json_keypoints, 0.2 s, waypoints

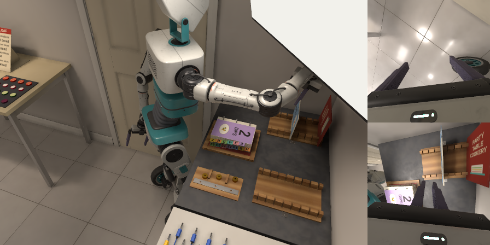R 531 -311 1060, -4 24 -97, 58 -78 -22, 22. L -181 326 393, -34 0 -94, 94 3 -34, 128. Base. Camera -290 -1130 1860, 23 71 -67, 94 -33 -2
{"right": {"points": [536.1, -339.7, 1176.8, 519.2, -294.3, 1065.0, 543.4, -326.9, 1055.9]}, "left": {"points": [-140.1, 325.3, 506.3, -111.5, 327.6, 368.2, -250.5, 323.8, 418.7]}, "base": [0.0, 0.0, 0.000]}

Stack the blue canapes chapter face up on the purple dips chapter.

{"right": {"points": [576.7, -309.2, 1164.6, 558.4, -278.0, 1048.2, 586.7, -308.2, 1043.2]}, "left": {"points": [-140.0, 325.2, 506.1, -111.3, 327.5, 368.1, -250.4, 323.6, 418.5]}}
